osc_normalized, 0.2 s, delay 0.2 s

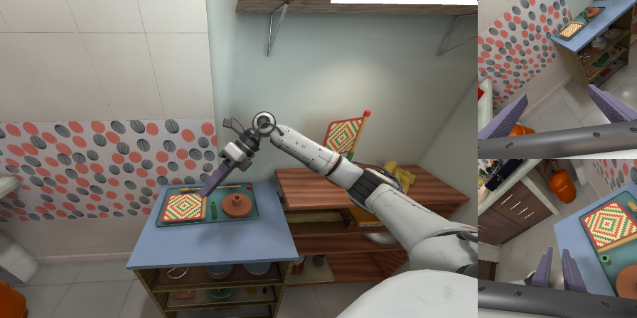R 520 -169 870, 10 71 -69, 52 -63 -58, 20. L 357 485 901, 62 -54 -57, -78 -54 -33, 128. Head -32 33. Camera 145 -48 1231, 71 -45 -54, -54 -84 0

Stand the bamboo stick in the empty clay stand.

[0.132, -0.059, -0.079, -0.041, 0.178, -0.342, 0.69, 0.000, 0.000, 0.000, 0.000, 0.000, 0.000, -1.00, 0.000, 0.000]
